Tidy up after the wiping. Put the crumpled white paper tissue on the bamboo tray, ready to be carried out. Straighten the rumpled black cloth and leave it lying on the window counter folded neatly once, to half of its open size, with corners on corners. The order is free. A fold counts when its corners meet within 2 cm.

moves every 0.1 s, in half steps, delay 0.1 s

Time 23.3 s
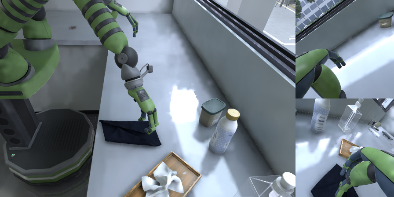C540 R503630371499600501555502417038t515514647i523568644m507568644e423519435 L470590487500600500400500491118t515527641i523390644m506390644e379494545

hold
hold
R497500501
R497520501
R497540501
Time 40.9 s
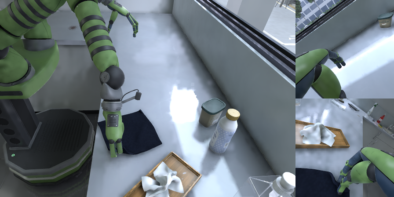C540 R480639348500600502503502400004t513526647i523545644m506546644e430529437 L470590487500600500400500491118t515527641i523390644m506390644e379494545

hold
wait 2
Lt500498501i500503500m500503500
Rt502508500i500499498m500501499 Lt500493502i500508500m500508500
Rt502499500i501510499m500511499 Lt500489502i500512500m500512500
Rt502492500i500518500m500514499 Lt500490502i500512500m500512500
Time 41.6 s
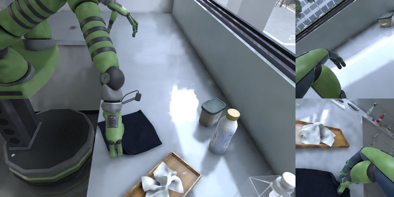C540 R480639348500600501503501400005t513527647i523546644m506548644e431530437 L470590487500600500400500491113t515523643i523396644m506395644e379494545

Rt501490500i500517500m500516500 Lt500492502i500512500m500512500
Rm500509501 Lt500490500i500512500m500512500
Rt500497500i500503500 Li500512500m500512500
Li500512500m500512500
Lt500495501i500512500m500512500
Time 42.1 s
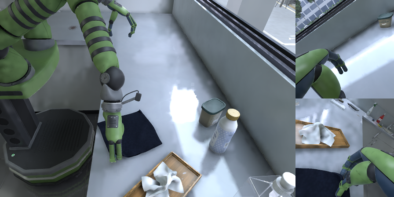C540 R480639348500600501503501400032t515518647i523565644m506564644e431530437 L470590487500600500400500491078t515508644i523415644m506415644e379494545

Lt500493499i500512500m500512500
Lt500492499i500512500m500512500
Lt500494500i500511500m500511500
Lt500491501i500505500m500505500
Lt500488502i500504500m500504500
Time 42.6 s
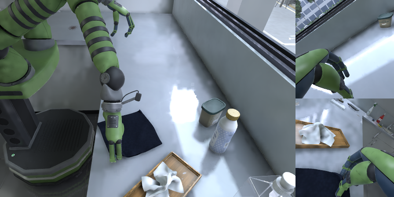C540 R480639348500600501503501400032t515518647i523564644m506564644e431530437 L470590487500600500400500491052t515501645i523434644m506434644e379494545

Lt500488501
Lt500488501i500501500
Lt500499500i500502499
Lt500496501i500504499m500502499
R497498501500498500500 L497500498t500496500i500499500m501500500
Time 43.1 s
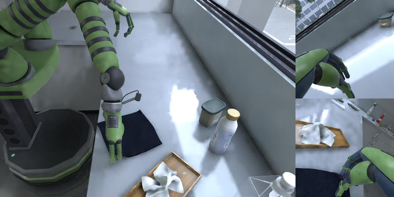C540 R480639348500600501503501400032t515518647i523564644m506564644e431530437 L470590487500600500400500491036t515487646i523437643m506436644e379494545

R498496496500486500500 L496508479500502500500i500501500m500501500
R499494490499472497500 L494516455500504500500t500492500i499503499m500502499
R499492486499462497500 L491526428499506497500t499500500i500499500m500499500
R497492485499458497500 L489530415499506497500t500501500
R497492485498458499500 L489534411499508497500
